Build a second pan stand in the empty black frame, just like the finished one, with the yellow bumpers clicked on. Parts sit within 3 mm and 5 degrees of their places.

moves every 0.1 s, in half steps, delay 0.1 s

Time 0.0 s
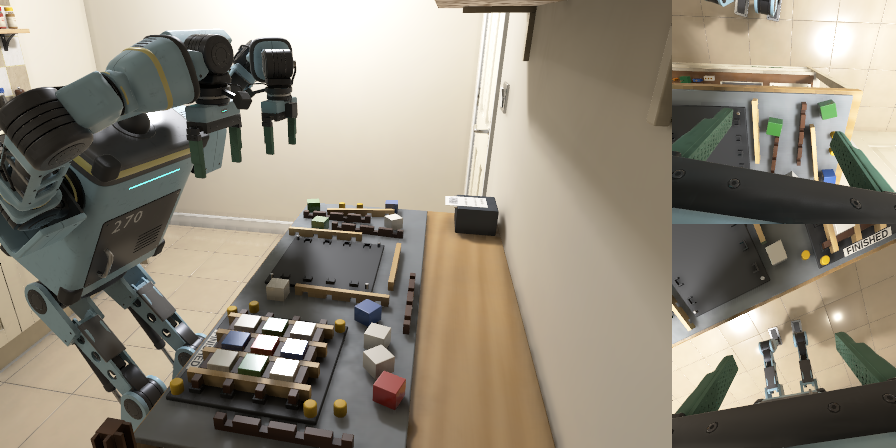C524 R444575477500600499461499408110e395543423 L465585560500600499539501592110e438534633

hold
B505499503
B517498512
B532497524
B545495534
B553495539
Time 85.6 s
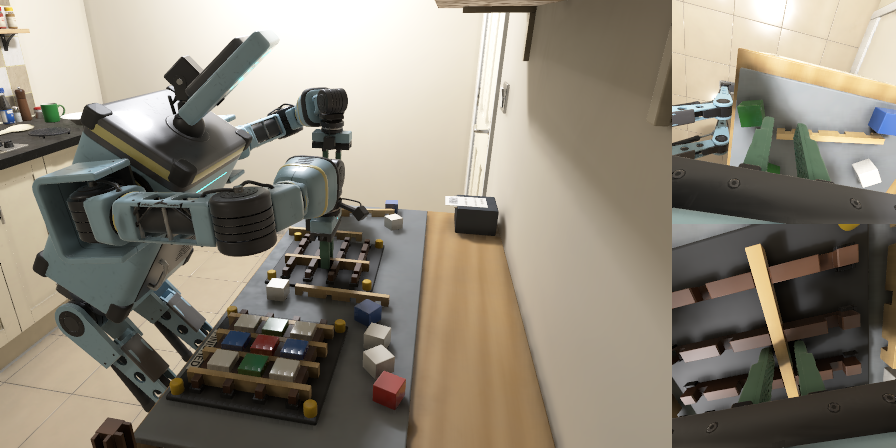C524 R498637491501600499480499402024e466579421 L500613596498600499598502480024e457586653

R500458502 L511500547
R499470514 L504500517
R493486531 L502500504
R486496557
R481498582500500500503 L502500500500500502500
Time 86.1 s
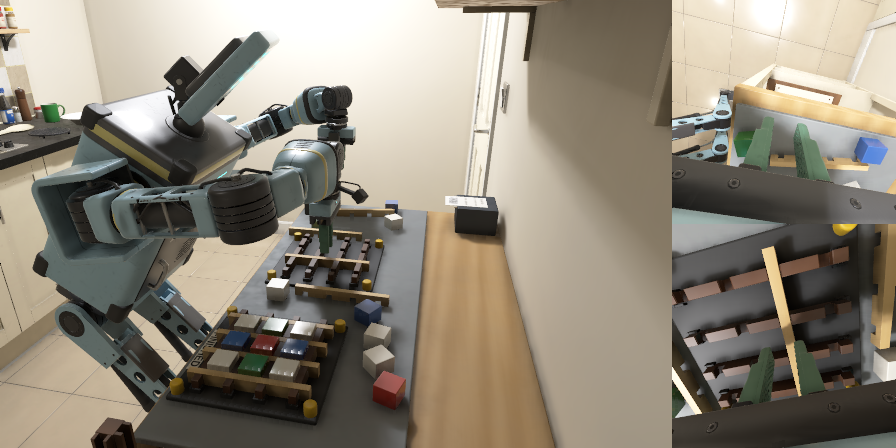C524 R497628494501600499480500402024e467575424 L502613609499600500598501480024e450587656

R477500598e524486581
R475500604e521486589 L500500500500500500500
R473500604
R475500604
R478500594
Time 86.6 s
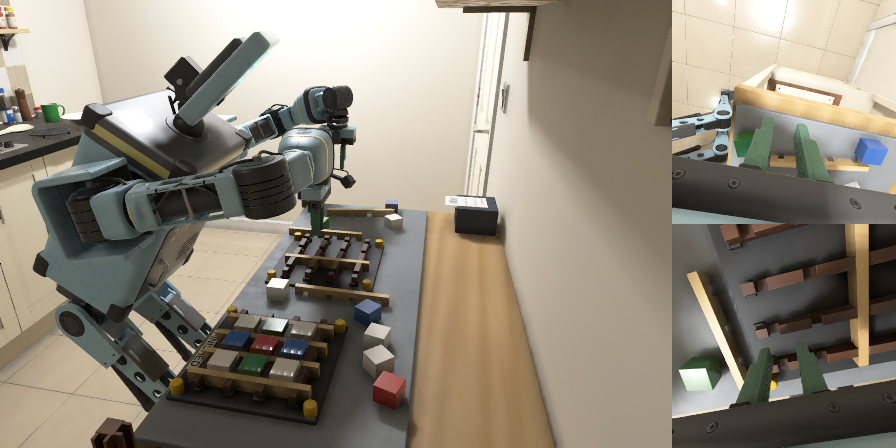C524 R491628519501600499479499402027e472573445 L502613609498600500598502480024e450587656

R481500580
R486500553
R493502527
R499502510 L500500498
R500502502
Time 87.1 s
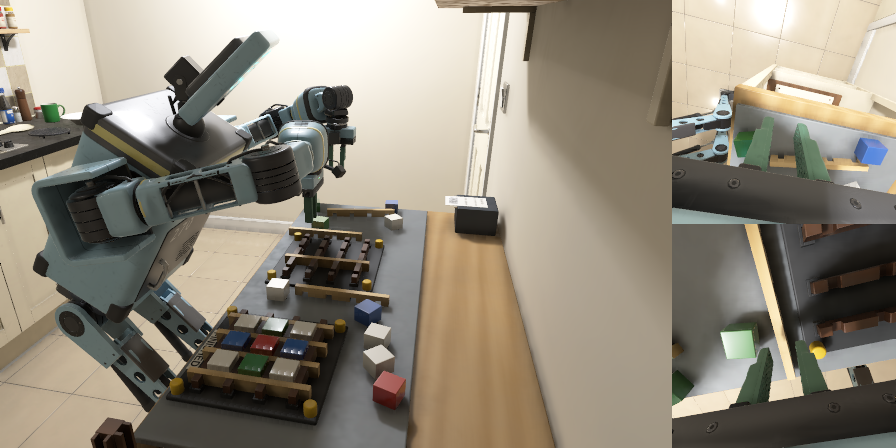C524 R486628537501600499479499402027e473573462 L502613609498600500598502480024e450587656

R500502500500500502500
hold
hold
hold
R515504496
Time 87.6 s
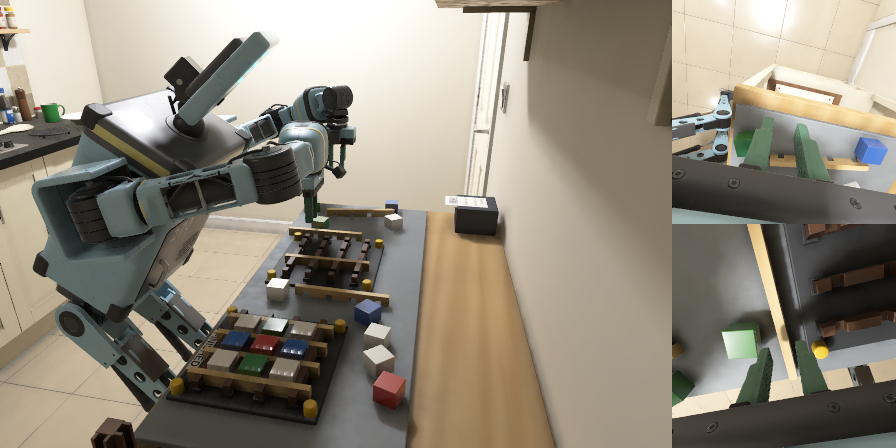C524 R486629538500600499479499402027e473573462 L502613609498600500598502480024e450587656

R529508493
R537514492
R537518492
R531524493
R521528496500500498500
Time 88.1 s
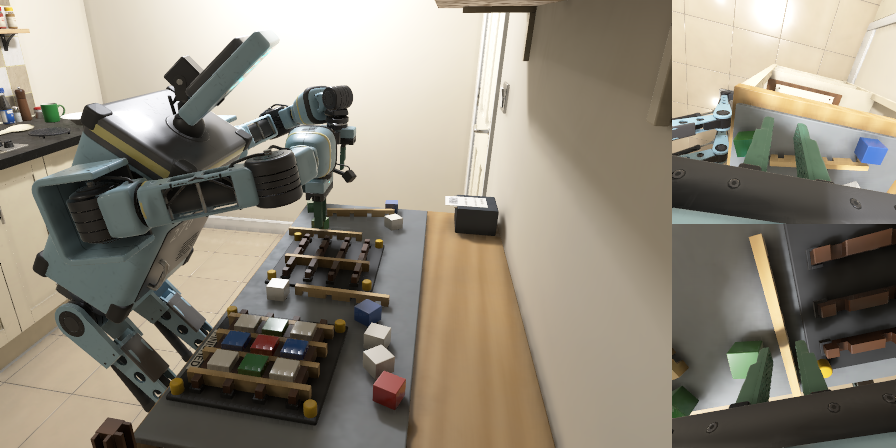C524 R493631536500600499480499402027e473576462 L502613609498600500598502480024e450587656

R508532499
R502530498
R500522500
R500514500
R500508500
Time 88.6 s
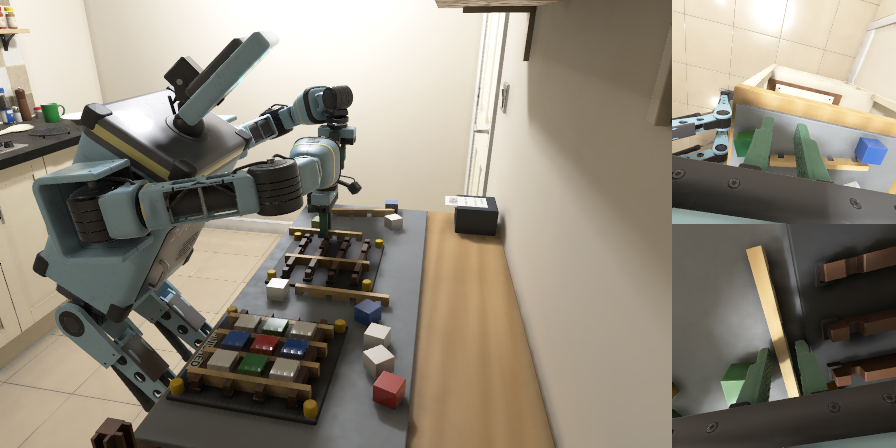C524 R496639535501600499480499402027e474580462 L502613609498600500598502480024e450587656

hold
hold
R500500500500500500473
hold
hold
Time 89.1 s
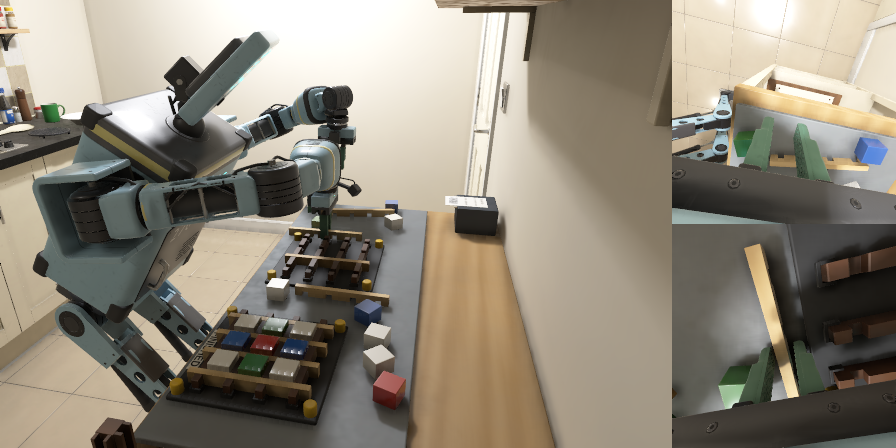C524 R496640535501600499480499402012e474580462 L502613609498600500598502480024e450587656

hold
hold
hold
R501484494
R502468484
R506452460
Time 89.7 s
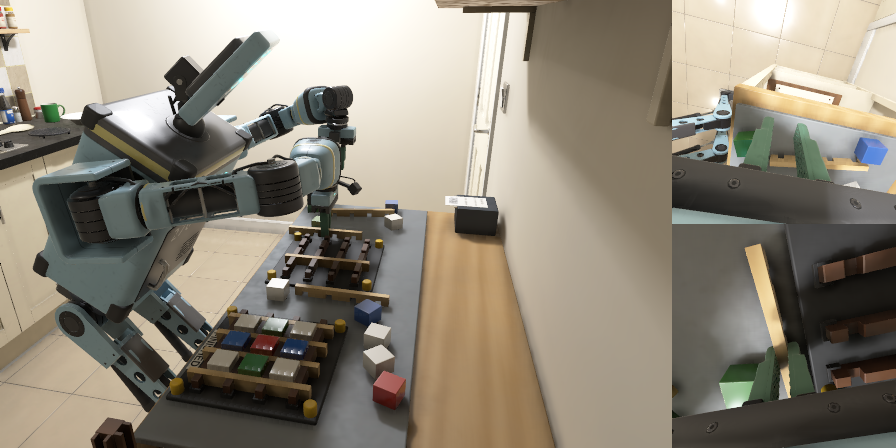C524 R496638535501600499480499402011e474580462 L502613609498600500598502480024e450587656

R509446435
R512456411e491470419
R513472397
R512492403
R511508417
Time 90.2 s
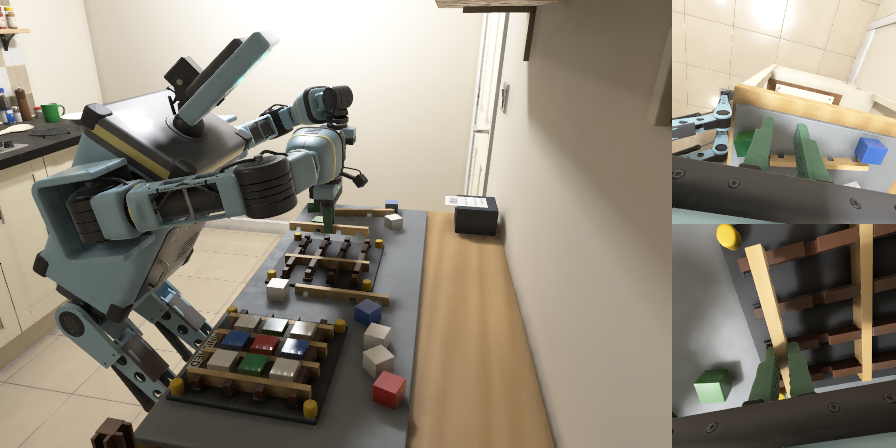C524 R499627514501600500479500402011e472573444 L502613609498600500598502480024e450587656

R508516447
R503516472
R501510490
hold
hold
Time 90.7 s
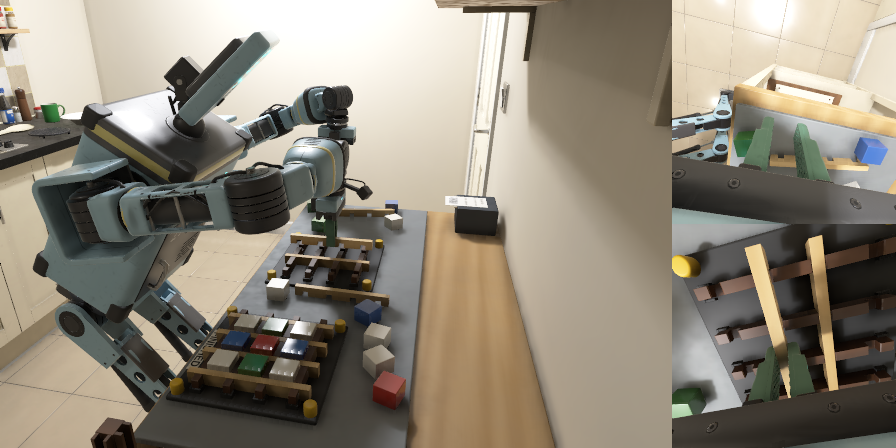C524 R500630503501600499480499402011e470575433 L502613609498600500598502480024e450587656

hold
R500502502
R500504500
R500506500
R502508500
R500510500
R500510500
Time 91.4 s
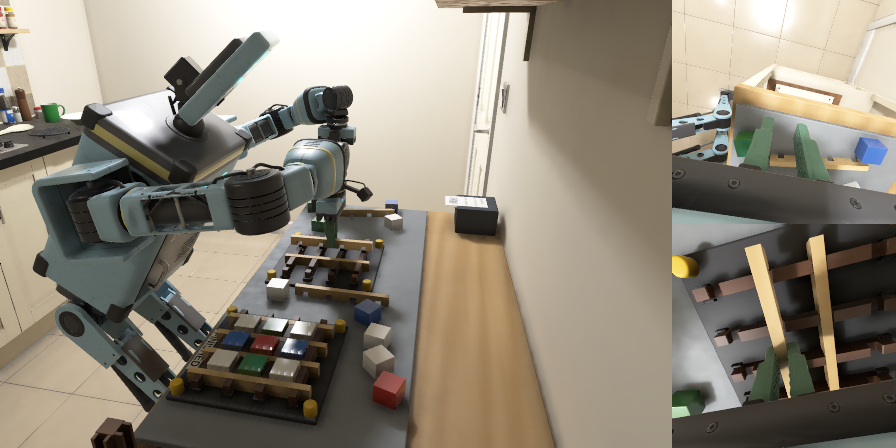C524 R500632503501600499480499402011e470576433 L502613609498600500598502480024e450587656

R500510500
R500510500
R500510500
R500508500
R500508500
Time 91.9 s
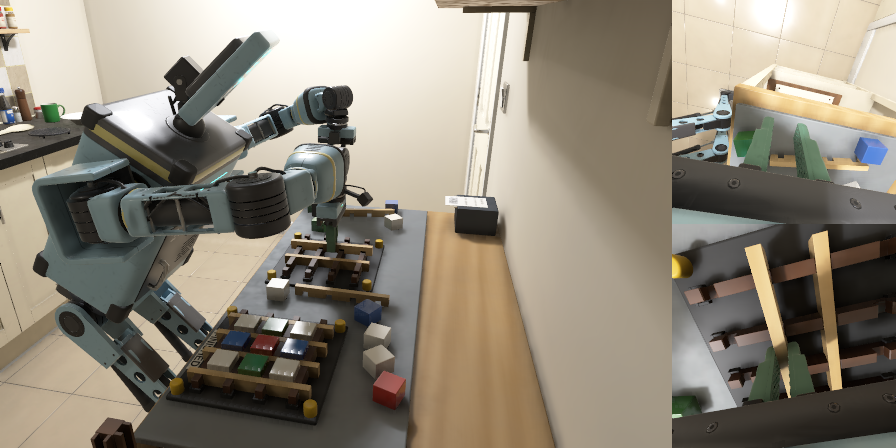C524 R500634503501600499480499402011e470577433 L502613609498600500598502480024e450587656

R500510500
R500510500
R500510500
R500510500
R500510500
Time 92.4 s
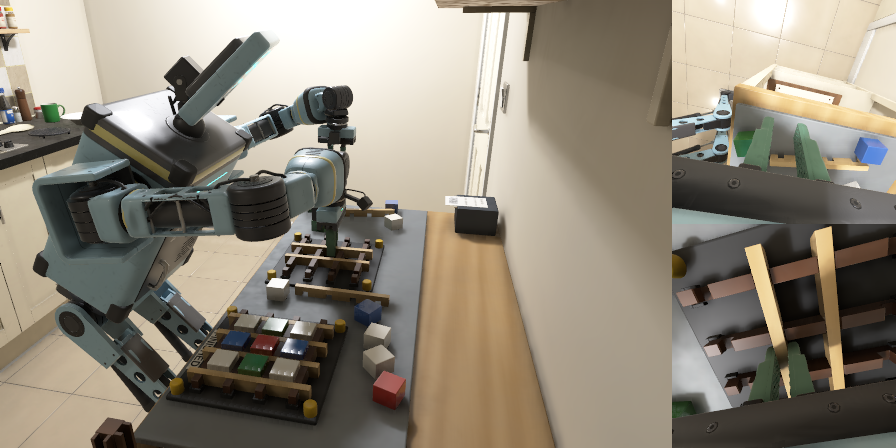C524 R500637503501600499480499402011e471579433 L502613609498600500598502480024e450587656

R500506500
hold
hold
R500502500500500500513
R500498500
R500486500
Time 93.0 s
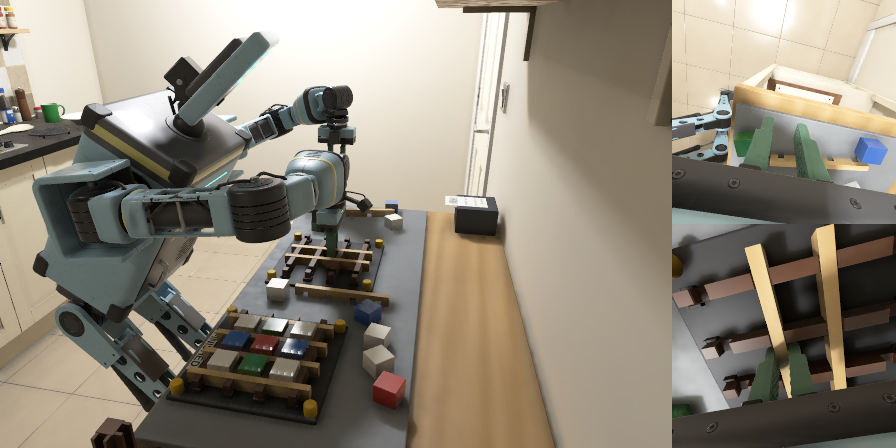C524 R500638503501600499480499402019e471579433 L502613609498600500598502480024e450587656

R500470500
R500458500
R500456496
R498470482
R496486461e486490464
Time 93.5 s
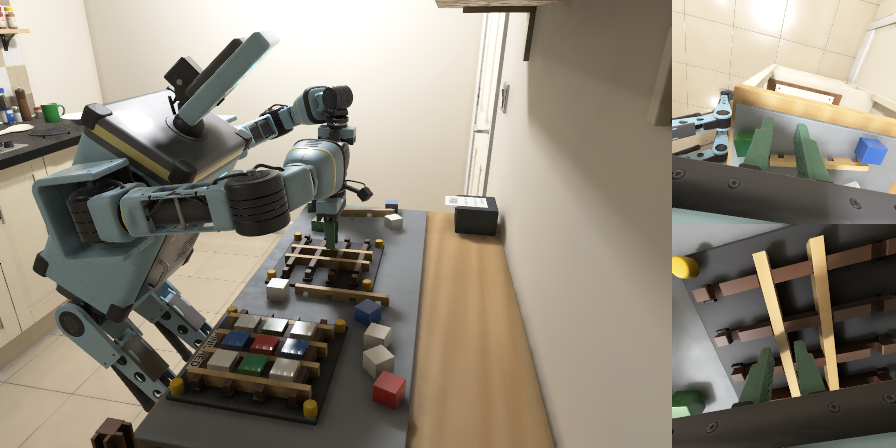C524 R500630503501600499480499402024e470576433 L502613609498600500598502480024e450587656

R492496427500502500500e475492437
R489498400500502500497
R488500384500502500500
R487502380500502502500
R488500388500502502500
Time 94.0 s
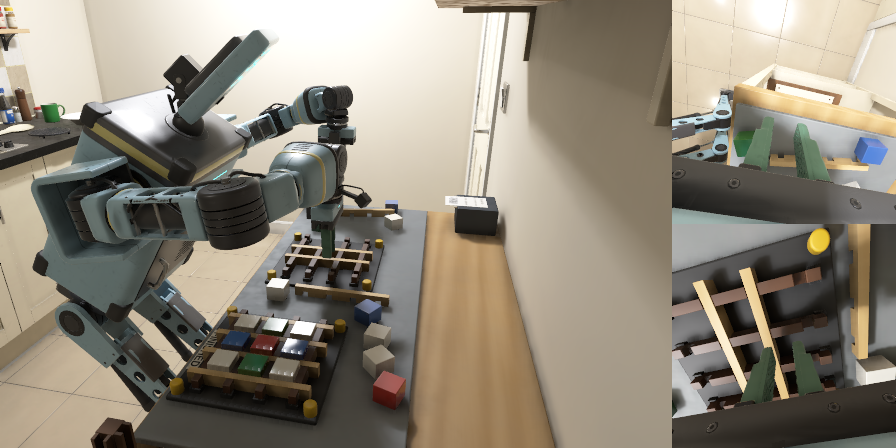C524 R498628482501600500478500402021e462575415 L502613608498600500598502480024e450586656

R490500406e447500434
R493500437498502500500e464496460
R497500468
R499502488
hold
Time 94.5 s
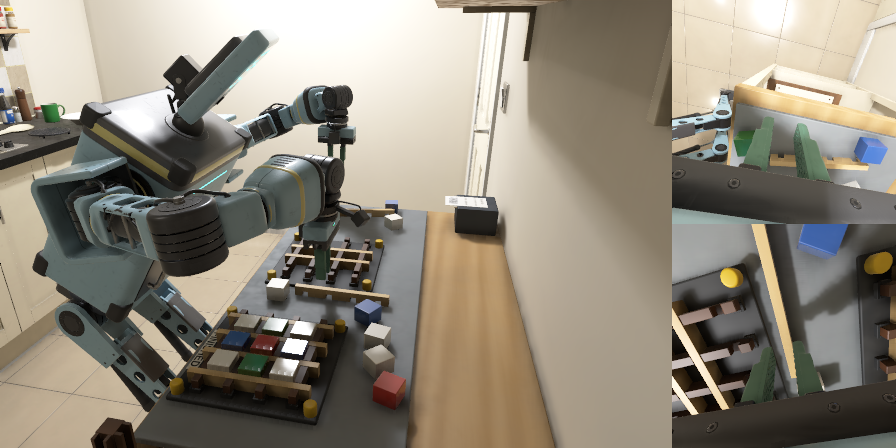C524 R496628461500600500477500403021e451576399 L502613609498600500598502480024e450586656

R500502500
hold
hold
hold
R514502498
R529508493
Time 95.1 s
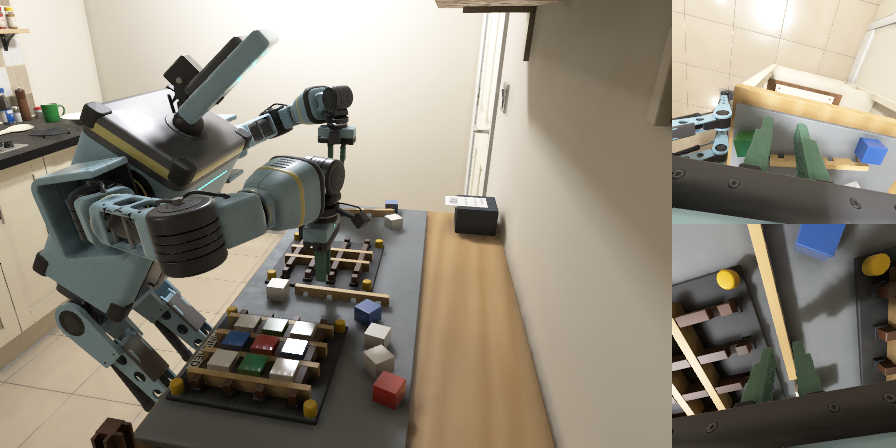C524 R496629461500600499477499403021e451576399 L502613609498600500598502480024e450586656

R537514490
R537520490
R529524493
R521528496
R510530499
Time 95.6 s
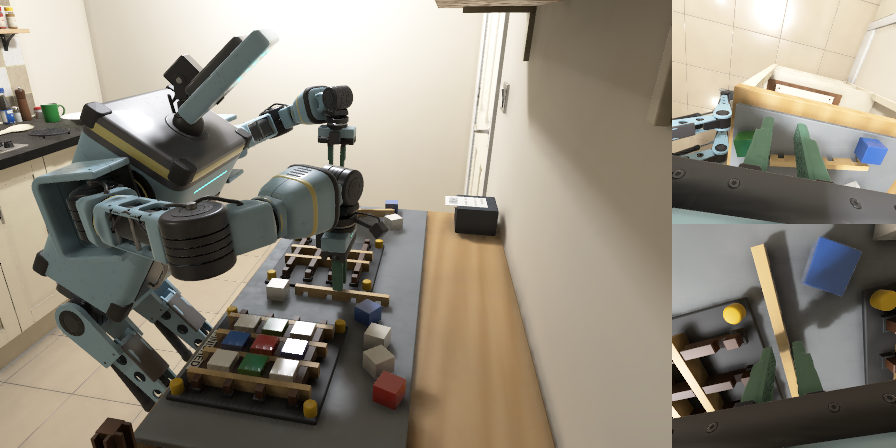C524 R505634459500600499477499403021e453579402 L502613609498600500598502480024e450586656

R504530498
R500522500
R498516500
hold
hold
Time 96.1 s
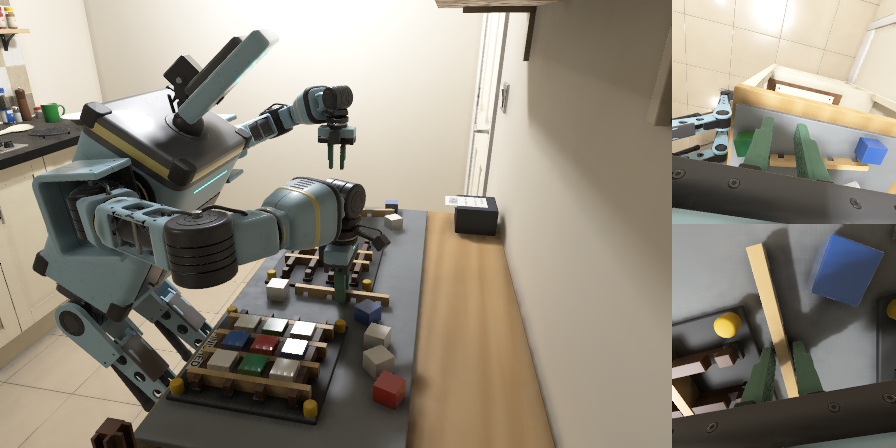C524 R506640459500600499477499403021e454582402 L502613609498600500598502480024e450586656

hold
R500500500500500500479
hold
hold
hold
hold
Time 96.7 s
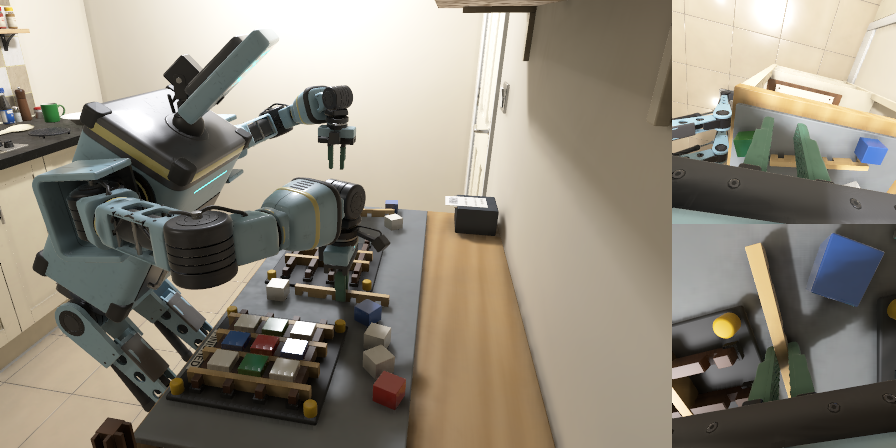C524 R506640459500600499477499403011e454583402 L502613609498600500598502480024e450586656

hold
R500484504
R495468510
R485452525500498500500
R476446540
R470454555500498500500e512468521
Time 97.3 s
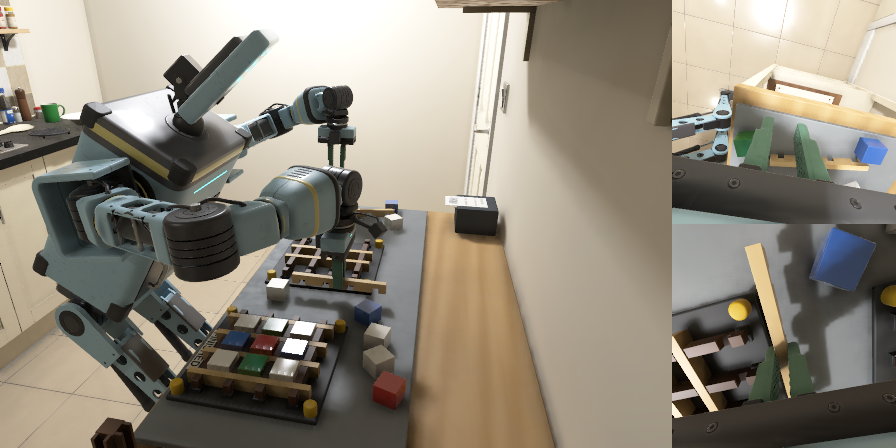C524 R504632462500600499478499403011e454580403 L502613609498600500598502480024e450586656

R465472563e515474526
R467492561500498500500e516486524
R472508551
R482514534500498500500
R490516517
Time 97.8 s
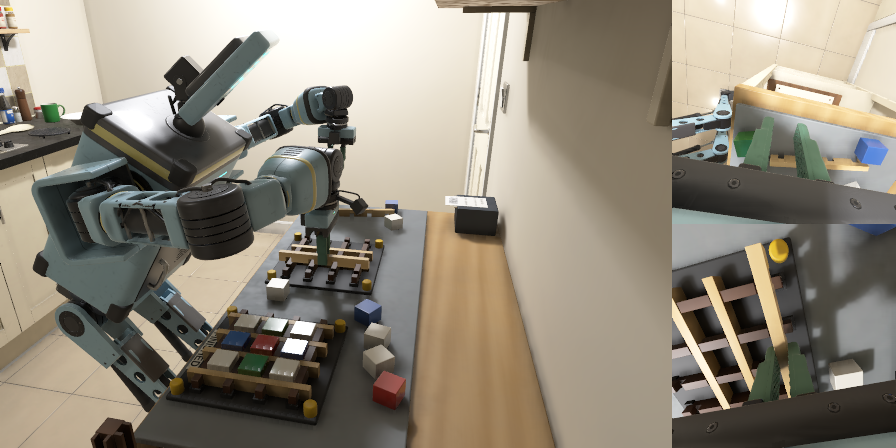C524 R495628477501600499479499402011e458575409 L502613609498600500598502480024e450587656

R495512506
R498504500502500500500
hold
hold
hold
